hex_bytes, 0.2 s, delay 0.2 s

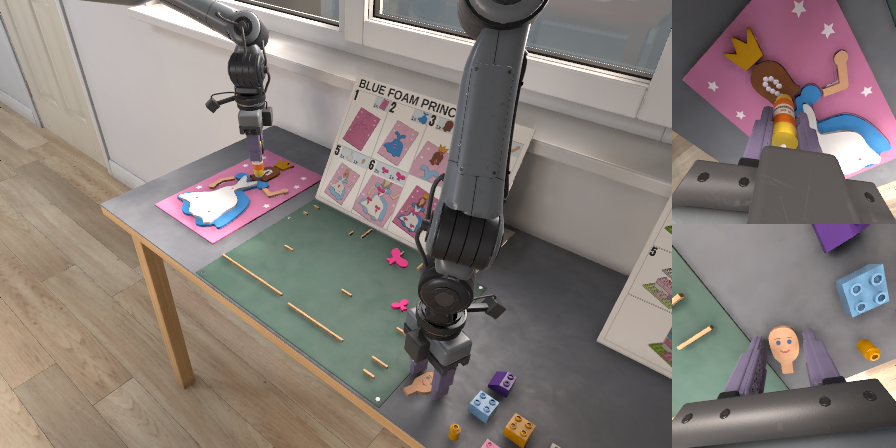R 147 665 485, 0 100 0, 48 0 -88, 42. L -193 600 1089, 1 100 1, -2 1 -100, 26. Base. Camera 1391, 0 60 80, 100 0 0

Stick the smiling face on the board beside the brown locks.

802808800800800800C84800800800800800800D72800800800
